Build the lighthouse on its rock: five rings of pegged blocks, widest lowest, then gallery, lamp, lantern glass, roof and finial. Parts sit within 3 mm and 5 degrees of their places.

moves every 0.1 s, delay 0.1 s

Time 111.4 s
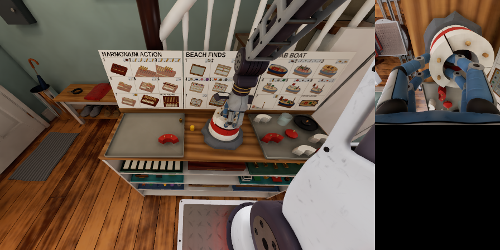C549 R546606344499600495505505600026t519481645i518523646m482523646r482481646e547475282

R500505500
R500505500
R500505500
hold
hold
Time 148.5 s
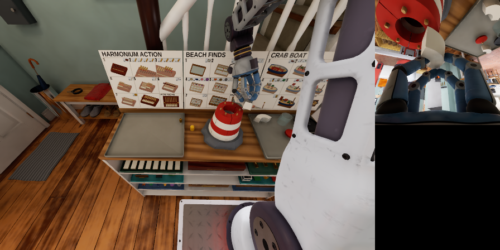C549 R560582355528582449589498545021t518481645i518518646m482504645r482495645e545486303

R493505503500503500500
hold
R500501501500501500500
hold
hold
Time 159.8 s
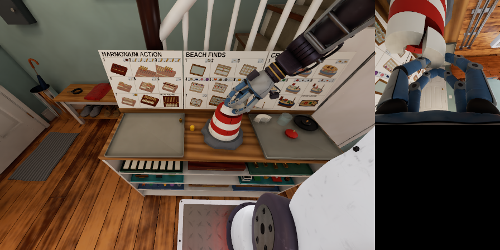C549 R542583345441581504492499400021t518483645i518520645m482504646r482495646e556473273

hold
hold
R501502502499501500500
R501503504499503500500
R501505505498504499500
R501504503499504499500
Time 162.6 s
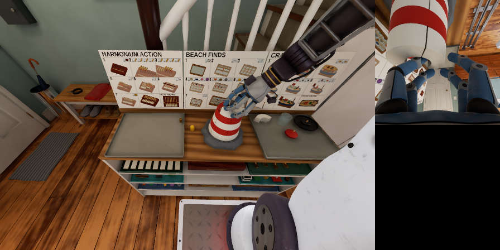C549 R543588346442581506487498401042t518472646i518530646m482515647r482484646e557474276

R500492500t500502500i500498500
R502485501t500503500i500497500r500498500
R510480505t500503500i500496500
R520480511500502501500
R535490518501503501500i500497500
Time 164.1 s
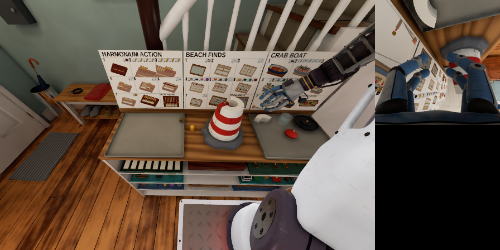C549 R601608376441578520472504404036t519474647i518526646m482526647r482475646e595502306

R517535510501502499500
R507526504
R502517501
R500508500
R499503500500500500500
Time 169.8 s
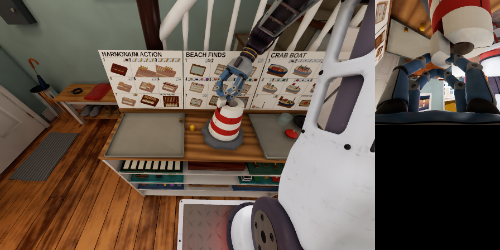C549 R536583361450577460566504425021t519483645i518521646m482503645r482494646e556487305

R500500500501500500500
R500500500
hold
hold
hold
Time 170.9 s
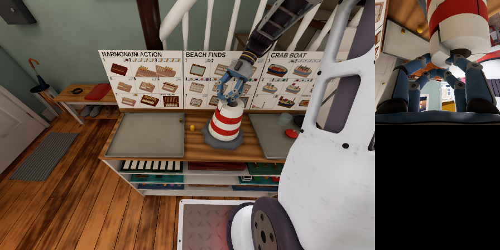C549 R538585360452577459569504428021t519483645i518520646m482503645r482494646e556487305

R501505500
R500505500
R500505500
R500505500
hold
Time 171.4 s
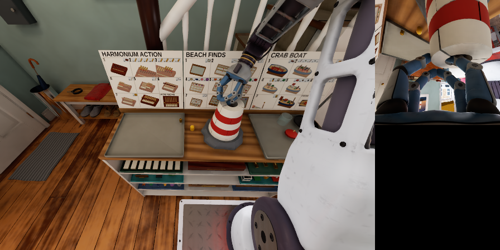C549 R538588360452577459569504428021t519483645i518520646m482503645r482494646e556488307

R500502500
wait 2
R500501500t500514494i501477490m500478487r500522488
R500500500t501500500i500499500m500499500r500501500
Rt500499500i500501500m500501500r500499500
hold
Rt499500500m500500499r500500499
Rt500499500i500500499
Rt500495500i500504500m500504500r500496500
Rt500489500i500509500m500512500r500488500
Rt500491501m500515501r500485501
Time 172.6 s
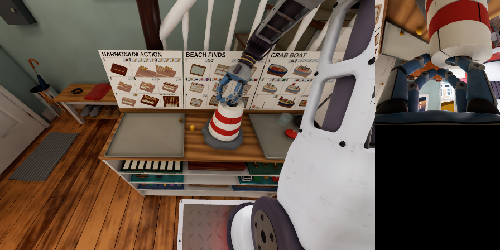C549 R538588360452578459569504428034t519476646i518526646m482509646r482488646e556488307

Rt500495501i500504501m500516501r500487501
Rt500500501i500500501m500511501
R500494500t500502500i500498500m500507500
R500487500t500501500i500499500m500505500r500496500
R505480500t500496500i500504500m500507500r500493500
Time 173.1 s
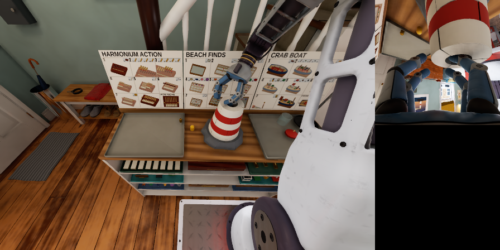C549 R538586360452578459569504428042t519472647i518530647m482525647r482475647e556488306

R513477501501500499500t500492500i500508500m500510500r500490500
R528481502503500497500t500489500i500511500m500511500r500489500
R543490503505500495500t500489500i500511500m500512500r500488500
R556497504506500493500t500489500i500512500m500512500r500488500
R563499504506500492500t500489500i500512500m500512500r500488500
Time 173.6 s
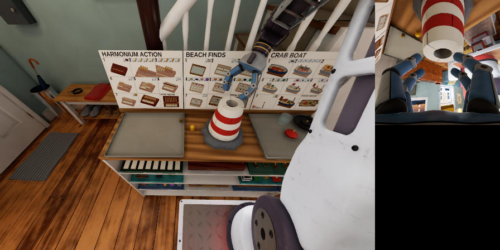C549 R551578361456582463569505428066t519459647i518541647m482539647r482461647e559485302

R566500504506500492500t500489500i500512500m500512500r500488500
R568501504507500492500t500489500i500512500m500512500r500488500
R568507504507500491500t500489500i500512500m500512500r500488500
R568515504507500491500t500488500i500511500m500512500r500489500
R567526505507500491500t500488500i500511499m500512499r500489499
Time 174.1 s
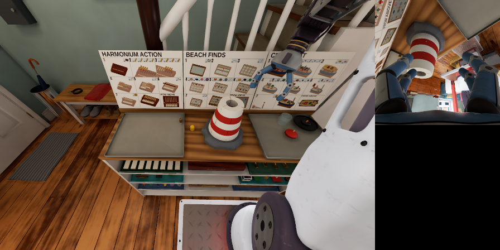C549 R586580363468591473570503428101t519442647i518559647m482557647r482443647e570486300

R568533504507500491500i500510499m500510499r500490499
R568539505507500491500t500495500i500506500
R568540505507500491500i500502500
R568540505507500491500
R568540504508500491500
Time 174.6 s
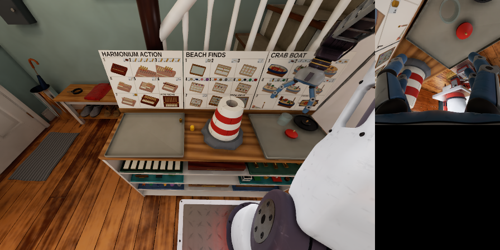C549 R621598366481597484570502428123t519431647i518570647m482568646r482432647e584494304

R568541504508500491500
R567541505507500491500
R564539505507500491500
R557536504507500492500
R544529503505500494500
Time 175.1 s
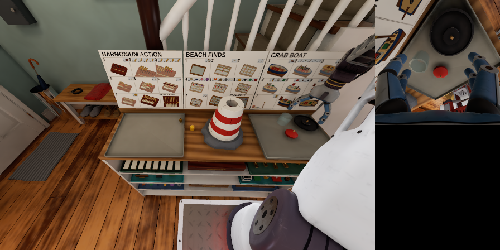C549 R655617368495600496570501428123t519431647i518569647m482568646r482431646e601508308

R529520503503500495500
R514510502502500497500
hold
hold
hold
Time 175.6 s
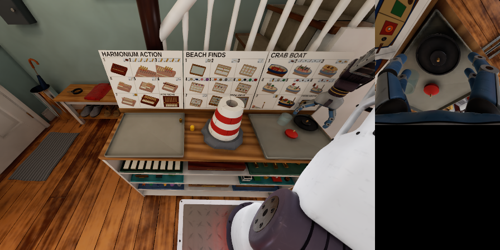C549 R666624369500600500570500428123t519431647i518569647m482568646r482431646e608515310

R500501500
hold
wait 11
R500502500
R500506500
R500511500
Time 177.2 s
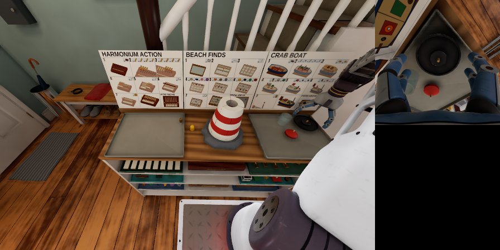C549 R666625369500600500570500428123t519431647i518569647m482568646r482431646e608515310

R500515500
R500517500
R500517500t500502500i500498500m500497500r500502500
R500513500t500505500i500495500m500494500r500505500
R500509500t500505500r500505500
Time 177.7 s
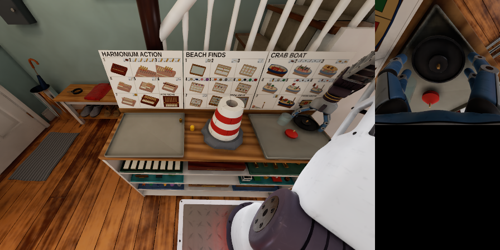C549 R666632369500600500570500428120t519432647i518568647m482567646r482433647e610519311

Rt500504500i500495500m500495500r500505500
Ri500496500m500494500r500505500
Rt500502500i500496500m500494500r500505500
Rt500502500i500496500m500499500r500501500
Rt500503500i500499500
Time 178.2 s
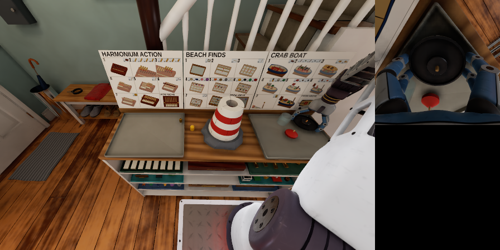C549 R666634369500600500570500428107t519438647i518561647m482561646r482438646e610520312

Rt500501500i500497500m500494501r500505501
Rt500506501i500489502m500486502r500513502
Rt500511502i500481502m500479502r500520502
R500499500t500513502i500481502m500478502r500522502
R500494500m500479501
R498486499m500480501
R492472499
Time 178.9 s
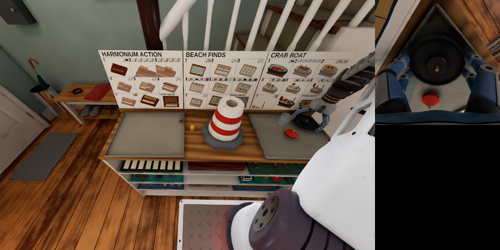C549 R666633369500600500570500428104t519439647i518559647m482558647r482439647e610520312

R482461498
R468452497
R455450494
R444449493
R439450492
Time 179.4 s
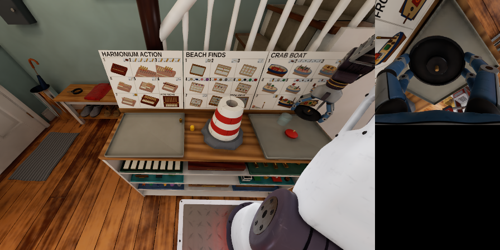C549 R651611367501600500570500428104t519439647i518559647m482558647r482439647e599504306

R436450493
R435450493
R436452493
R436456492499500501500
R436468492
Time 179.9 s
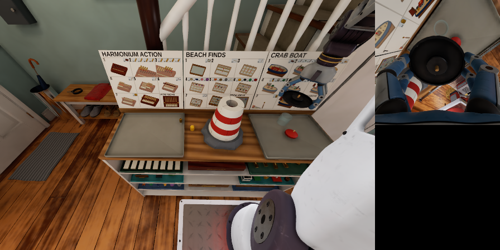C549 R618586363501600500570500428104t519439647i518559647m482558647r482439647e576484292

R436480493
R436491493
R436496493
R436499493
R437500493
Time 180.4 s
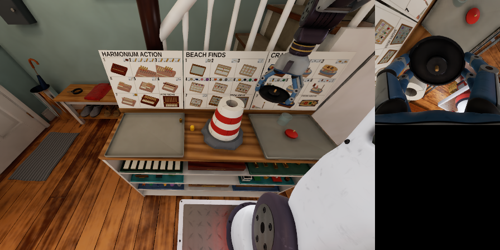C549 R586579359501600500570500428104t519439647i518559647m482558647r482439647e559475280

R437500492499500501500
R438500492
R442501493
R451501494
R466503497
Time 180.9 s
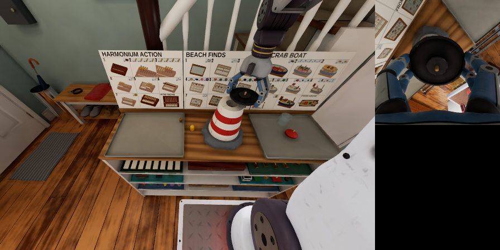C549 R555579355500600499570499428104t519439647i518559647m482558647r482439647e550472273

R480505498
R490505499
R495503499
hold
hold
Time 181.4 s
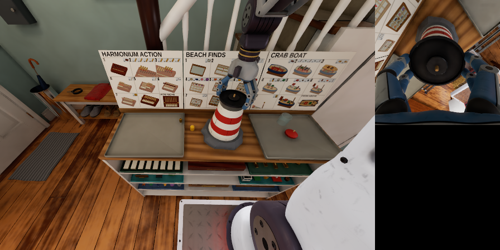C549 R546581355500600499570500428104t519439647i518559647m482558647r482439647e547472272

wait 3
R500501501
R501502501501500499500
R501503500
R500503500501500499500
R500505500
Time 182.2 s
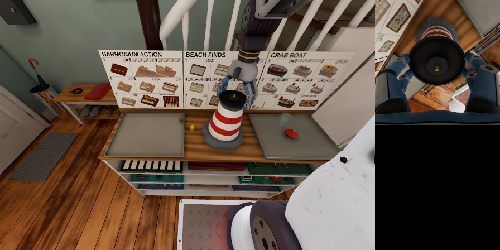C549 R547582355500600500570500428104t519439647i518559647m482558647r482439647e547472273

R500505500
R500505500
R500505500
R500505500
R500505500
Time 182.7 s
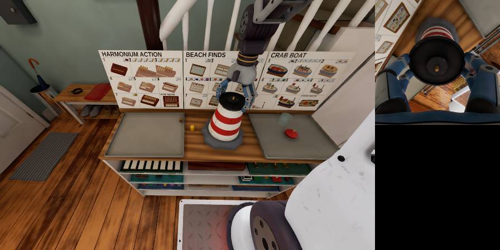C549 R547585355501600500570500428104t519439647i518559647m482558647r482439647e547473274

hold
hold
R500501500500500500500
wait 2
Rt500506501i500491501m500490501r500511501
R500500500t500501500i500500501m500500501r500500501
Rt500499500i500501500m500501500r500499500
hold
Rt500499500i500501500m500501500r500499500
Rt500499500
Rt500495500i500505500m500505500r500495500
Rt500494500i500507500m500508500r500494500
hold
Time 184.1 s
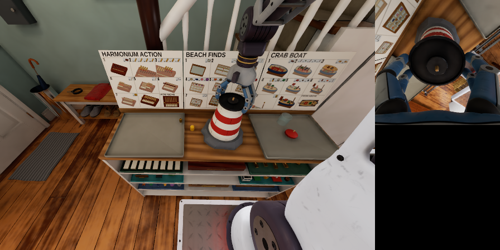C549 R547586355501600501570500428112t519435647i518563647m482562647r482436647e547473274

Rr500498500
R500498500
R500492500
R499484500500499500500t500504500i500499500m500498500r500503500
R495476500500497500500t500508500i500495500m500494500r500506500
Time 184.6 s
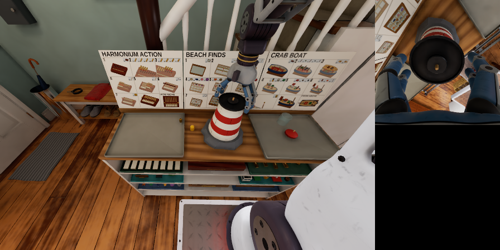C549 R547582355501600501570500429121t519431647i518569647m482569647r482431647e547472273

R488474501500494500500t500511500i500492500m500491500r500509500
R474481502500486500500t500509500i500490500m500490500r500510500
R460492502500478500500t500507500i500490500m500490500r500510500
R446499502499470500500t500505500i500490500m500489500r500511500
R438504503499466501500t500504500i500489500m500489500r500511500
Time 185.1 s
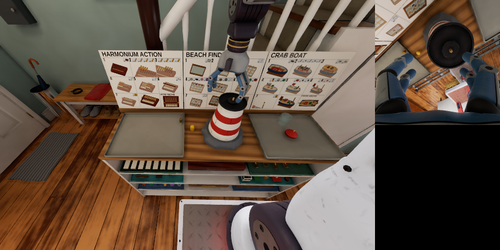C549 R534575355501600501585500447096t519444647i518556647m482556647r482444647e545472270

R438514503499466501500t500505500i500490500m500488500r500512500
R445522503500470501500t500506500i500489500m500488500r500512500
R459532502500477501500t500508500i500489500m500488500r500512500
R474537501500485501500t500508500i500489500m500488500r500512500
R489539500500493501500t500508500i500489500m500488500r500512500
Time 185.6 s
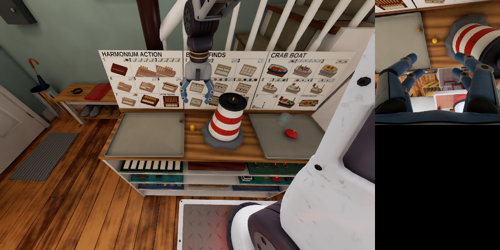C549 R507585357501600500600499495071t519453647i518540647m482539647r482462647e536475278

R497538500t500508500i500489500m500488500r500512500
R500538500t500509500i500488500m500495500r500505500
R500539500t500510500i500494500m500495500r500505500
R500539500t500510500i500495500m500496500r500503500
R500538500t500506500r500503500
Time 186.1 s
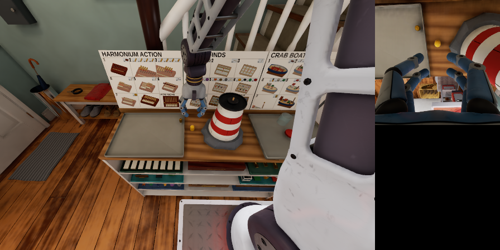C549 R506605357500600500600500499043t519467647i518526647m482527647r482474647e531479289

R500538500t500506500m500498500
R501537499t500503499i500496499m500496499r500504499
R501534499t500507498i500491497m500491498r500509498
R500528499t500502500i500499500m500499500r500501500
R500518500i500503501m500503501r500497501
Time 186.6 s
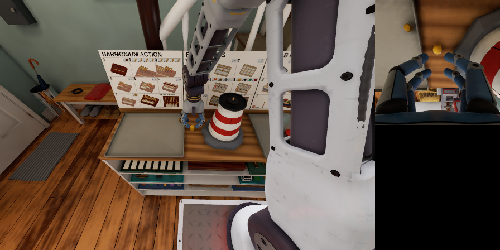C549 R506623357500600500600500499027t519476646i518520646m482519646r482480645e527486300

R500509500i500505501r500495501
hold
hold
hold
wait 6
R499504501
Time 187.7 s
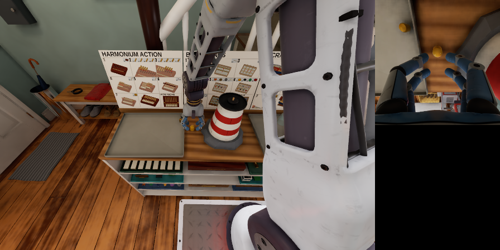C549 R506627357500600500600500499033t519476647i518524647m482524647r482476646e525488303

R499509502
R499516501
R500519500t500503500i500498500m500498500r500502500
R500518500t500506500i500495500m500494500r500505500
R501512500
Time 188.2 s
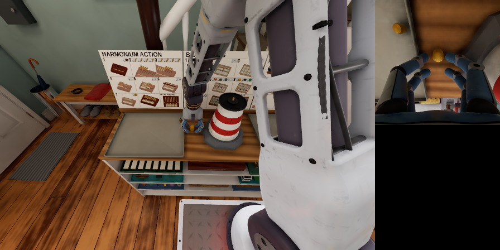C549 R505633357500600500600500499030t519477647i518523647m482523647r482477646e524491307

R500506500t500506500i500495500m500494500r500505500
Rt500506500i500495500m500494500r500505500
Rt500501500i500498500m500494500r500505500
Ri500500499m500494500r500505500
Ri500500499m500494499r500505500
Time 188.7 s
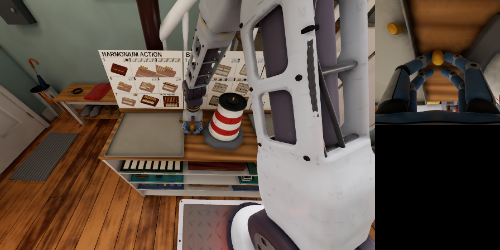C549 R505636357500600500600500499021t519482647i518520647m482514647r482484647e523493309

Rm500494500r500505500
Rm500494500r500505500
Rm500495500r500505500
Rr500505500
Rr500505500
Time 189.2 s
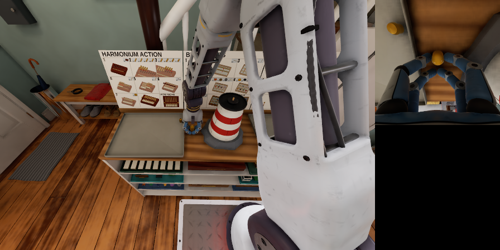C549 R505636357500600500600500499022t519482647i518520646m482506647r482491647e523493309

Rt500504498i500496499m500495498r500504498
Rt500508497i500491497m500490495r500508495
Rt500506498i500492498m500491496r500506496
hold
Ri500492498
Rt500505498r500507497
Rt500506498
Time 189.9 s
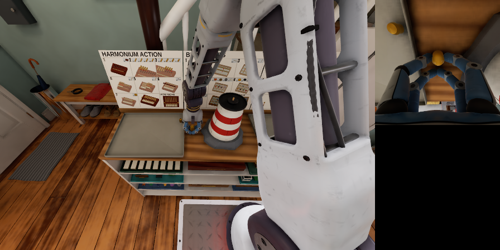C549 R505636357500600500600500499019t519484646i518519646m482504646r482492646e523493309

Rm500492496r500508497
R500499500i500491497
R500494500m500491496
R500485500r500509496
R500471500t500506498i500490497
R500460500
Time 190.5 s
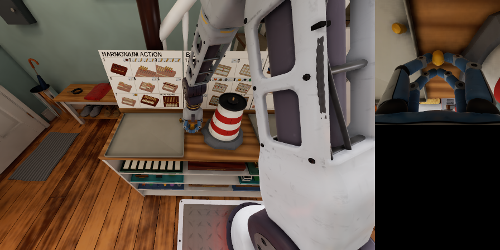C549 R505630357500600500600500499019t519484646i518519646m482504646r482492646e525490305

R500452500t500507498m500490496
R500450500r500510496
R500449500t500508497i500489496m500489495r500511495
R501449501t500509497i500487496m500488494r500512495
R506449500i500487495
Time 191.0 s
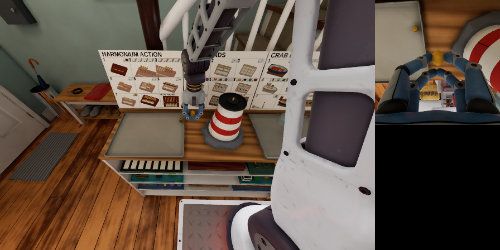C549 R506604357500600500600500499019t519484647i518519646m482504646r482492646e531480290

R515449498r500512494
R530449496
R544450494
R555456492
R560464491499500500500
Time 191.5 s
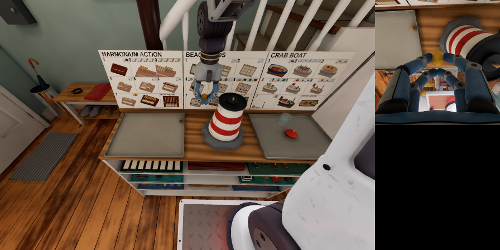C549 R520581355500600500600500499018t519484647i518519646m482504646r482493646e539474276

R558477492
R551490493499500499500
R537501495
R522505497
R510505499
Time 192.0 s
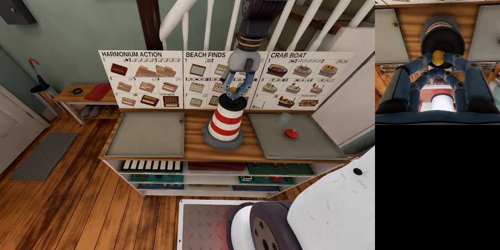C549 R544573351500600499600500499018t519484647i518519646m482504646r482493646e546471266

R505503499
hold
hold
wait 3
R500502501
R501504501499500500500
